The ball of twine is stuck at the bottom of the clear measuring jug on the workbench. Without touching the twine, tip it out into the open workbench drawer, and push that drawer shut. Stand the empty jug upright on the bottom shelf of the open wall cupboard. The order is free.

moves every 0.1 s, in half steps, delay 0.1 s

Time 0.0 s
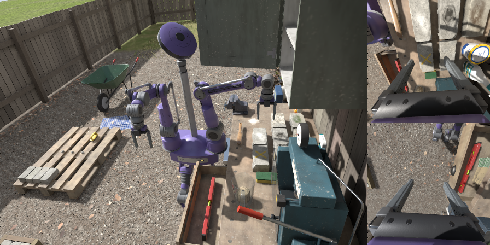C532 R417720546500600500597500478080e439678644 L603720587500600500597500478080e510679626

hold
L497500491500502498500
L491500478503502496500
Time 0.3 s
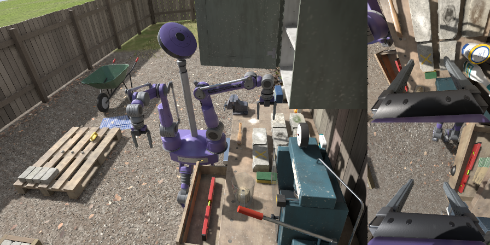C532 R417720546500600500597500478080e439678644 L603720585501600500597499477080e510679626

L477500454505506493500
L464502430508512487500
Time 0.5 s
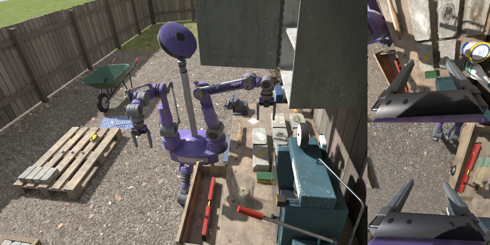C532 R417720546500600500597500478080e439678644 L601720582503600502597498476080e510679628

L452502416513516482500
L445504410513518480500
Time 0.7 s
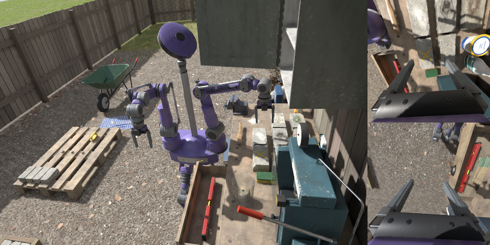C532 R417720546500600500597500478080e439678644 L596720573510599506595493470080e510679631

L441506410513518480500
L439506412513518480500
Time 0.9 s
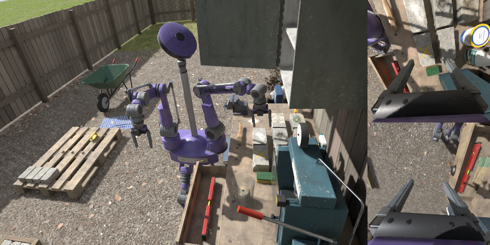C532 R417720546500600500597500478080e439678644 L588721561520597512591486461080e513678634

L437508413514520478500
L435510413514520478500
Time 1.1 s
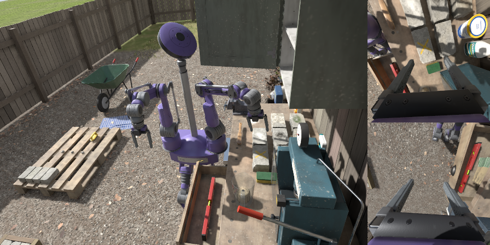C532 R417720546500600500597500478080e439678644 L582722552529594515586481454080e516678634

L432512415516520478500
L432514417516520478500
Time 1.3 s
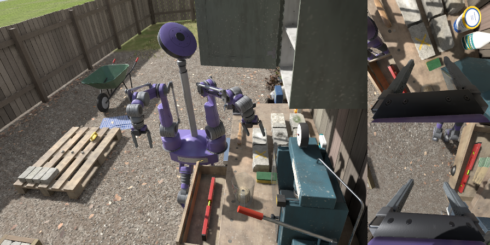C532 R417720546500600500597500478080e439678644 L576723545536592518583477448080e520677631

L432514418516522478500
L430516418516522478500
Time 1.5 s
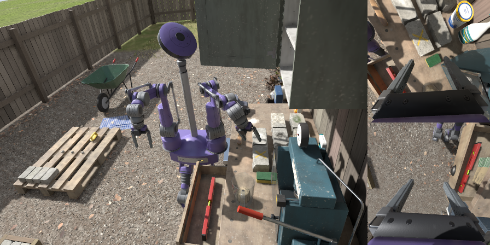C532 R417720546500600500597500478080e439678644 L567725534547586520574473439080e523678626

L430518418516522476500
L429520420518522474460
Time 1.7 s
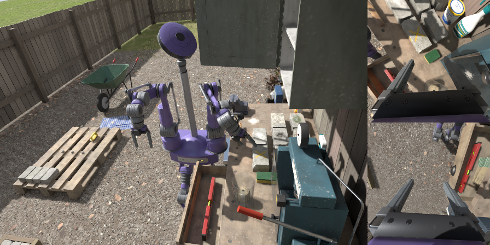C532 R417720546500600500597500478080e439678644 L561726528555581521568471433080e524678619

L429524422518522474460
L431526422518522474460
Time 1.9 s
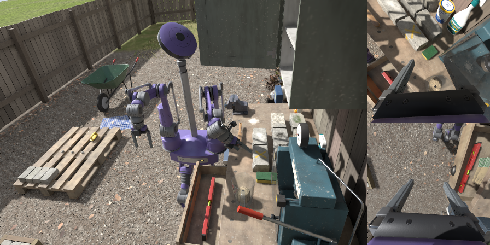C532 R417720546500600500597500478080e439678644 L554729520564574521560470426063e523681610

L435526425518522474473
L436528427518522474500
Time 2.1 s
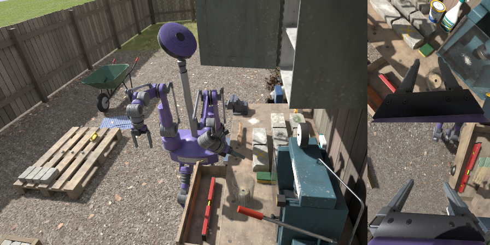C532 R417720546500600500597500478080e439678644 L547731511572566521550470419036e520684601

L440530430518522474500
L443532434518524474500
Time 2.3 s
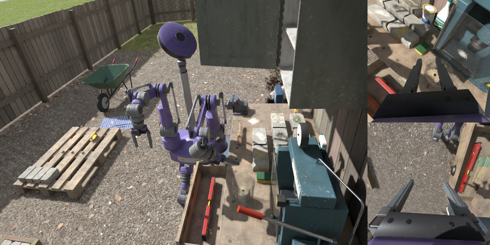C532 R417720546500600500597500478080e439678644 L540735504580557519541471413036e517688593

L449536437518524474500
L453538440518524474500
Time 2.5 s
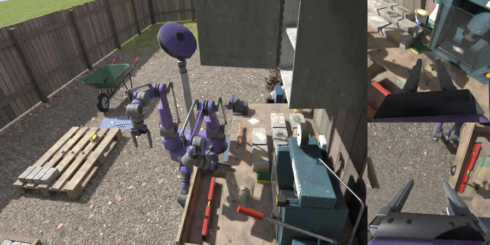C532 R417720546500600500597500478080e439678644 L534738497587548515530474408036e513693586

L458540443518522474500
L462540445518522474500
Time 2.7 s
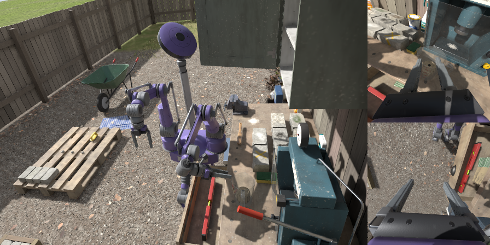C532 R417720546500600500597500478080e439678644 L530743491592539510520478405036e509698580

L468544448518524474500
L473546453518524474500
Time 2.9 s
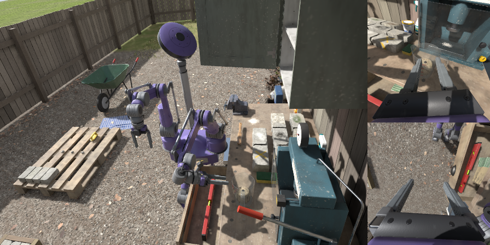C532 R417720546500600500597500478080e439678644 L525748484596527503507484401036e505703576

L479548456516524474500
L484550459516524474500
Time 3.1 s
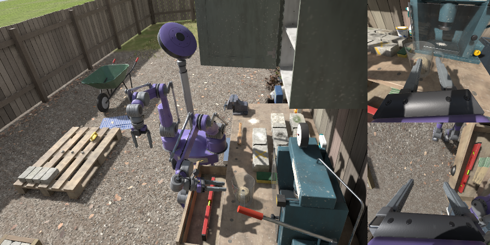C532 R417720546500600500597500478080e439678644 L523754480598517496497490401036e502708573

L489552464518522474500
L497554469518522474500
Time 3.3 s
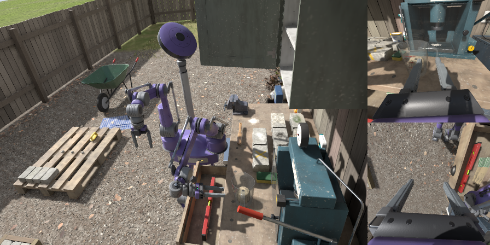C532 R417720546500600500597500478080e439678644 L522758477599510490491496401036e500712570

L500546476513518480500
L502532484510512487500
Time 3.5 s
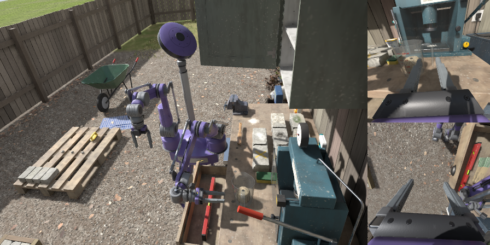C532 R417720546500600500597500478080e439678644 L522763474599503484484502401036e499715568

L503516492505506493500
L502506498
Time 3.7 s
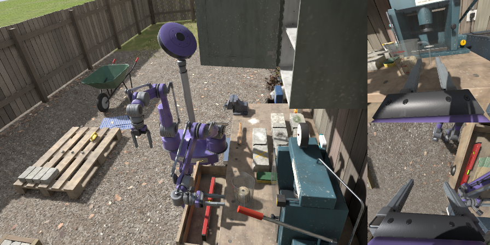C532 R417720546500600500597500478080e439678644 L523765473598500481481505402036e499717567

hold
L500500500
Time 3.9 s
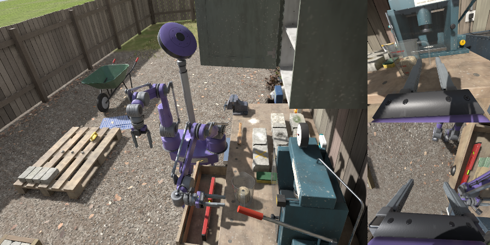C532 R417720546500600500597500478080e439678644 L523765473598500481481505402036e499717567

hold
L509502497
L521508495
L546512491
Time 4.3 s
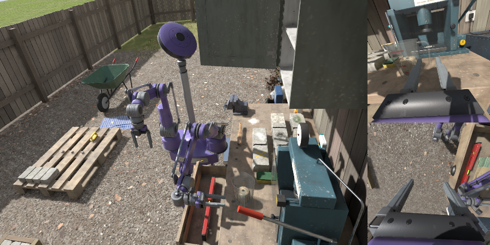C532 R417720546500600500597500478080e439678644 L525766473598500481481505402036e500717566

L571516485
L586516481
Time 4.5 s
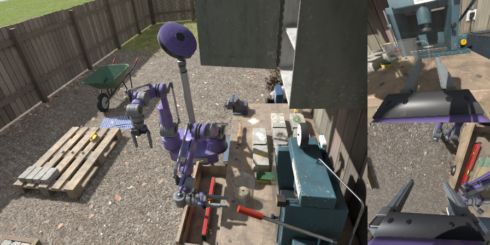C532 R417720546500600500597500478080e439678644 L529767472598500481481505402036e503717565

L584510483
L573504487
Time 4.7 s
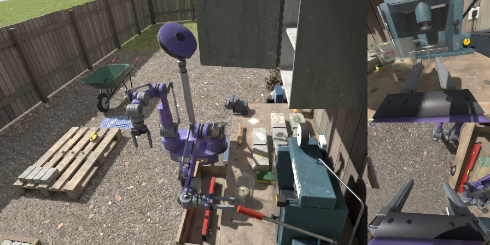C532 R417720546500600500597500478080e439678644 L539769470598500481481505402036e506717564

L558502489500500500464
L544502491
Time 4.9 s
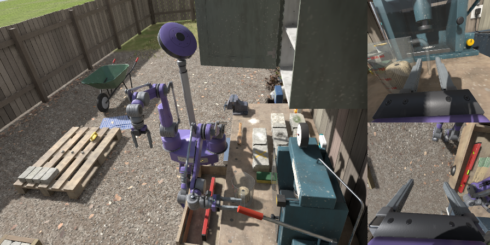C532 R417720546500600500597500478080e439678644 L546769468598500481481505402036e509716564

L531500493
L519500497
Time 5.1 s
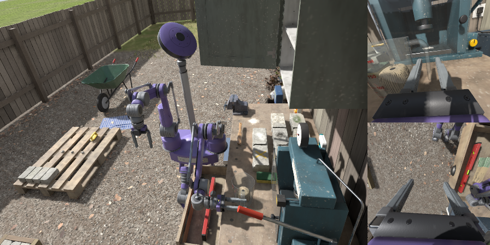C532 R417720546500600500597500478080e439678644 L551769467598500481481505402015e510716563

hold
L502500500
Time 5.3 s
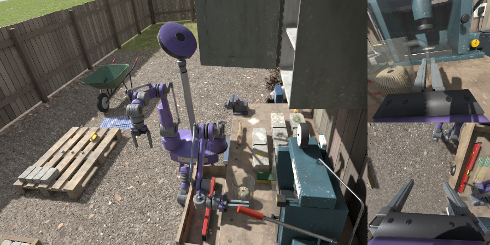C532 R417720546500600500597500478080e439678644 L552769467598500481481505402009e511716563

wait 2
R500498500 L500498500
R500486498e500486500 L500484498e500482498
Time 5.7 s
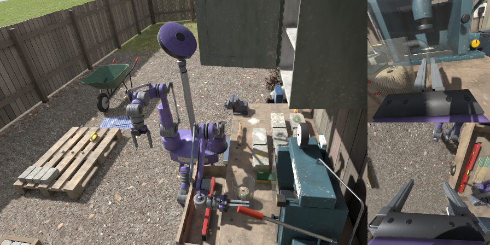C532 R417720546500600500597500478080e439678644 L552769467598500481481504402009e511716563

R500466498e500466500 L499464496e499460494
R499452496498500500500e502450502 L499448494e498440490
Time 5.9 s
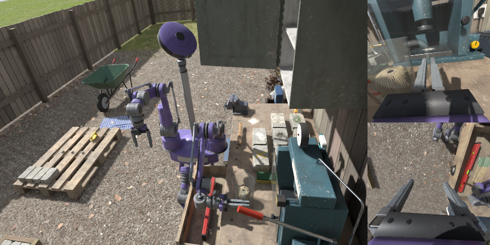C532 R417715546500600500597500478080e439675644 L552763467598500481481504402009e511712563

R499452496e501448504 L499450494502500500500e496436485
R498458500e501450504 L500456498e497438483
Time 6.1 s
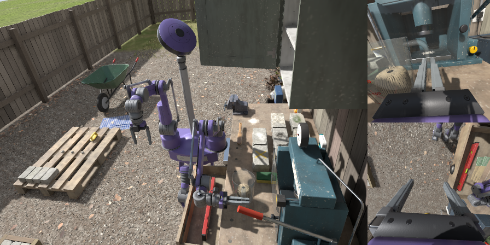C532 R416711546500600499597500478080e439669644 L552759466598500481481504402009e510706561

R501470504502500500500e501456506 L501472504e495448479
R501490504e501476506 L501492508504500499500e496472485
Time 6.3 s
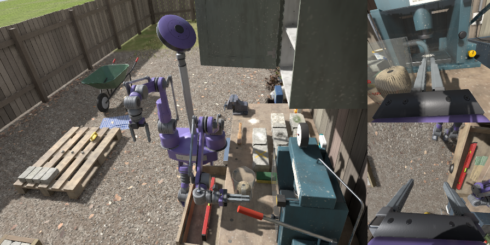C532 R417707546500600499597500478080e439664645 L552755466598500481481504402009e510700559

R502504502 L501506508
hold
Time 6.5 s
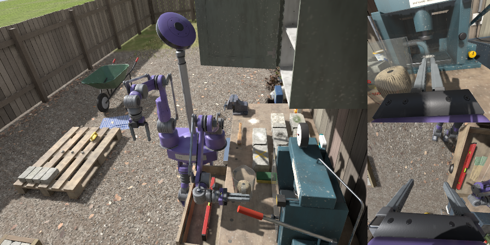C532 R416708545500600500597500478080e439663646 L552757466598500481481506402009e509699558

R501494508
hold
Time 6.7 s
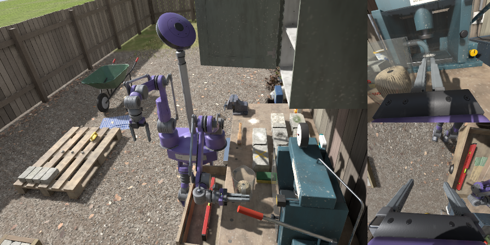C532 R417708547500600500597500478080e439663646 L552756468598500481481505402009e510699559

L497498493502500500500
L486494498498500502500
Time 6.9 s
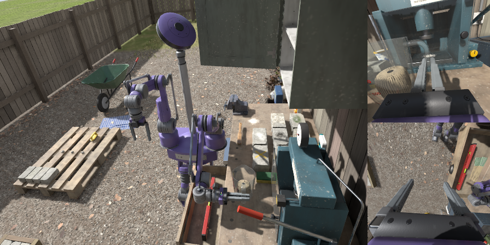C532 R417708546500600500597500478080e439663645 L552756467598500481481505402009e510699559

L471486506491502503500
L444476509479502503500
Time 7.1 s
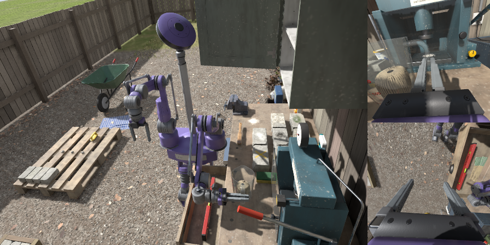C532 R417708546500600500597500478080e439663645 L548755468598501480480500402009e509698560

L420470510471504506500
L407470510467504507500
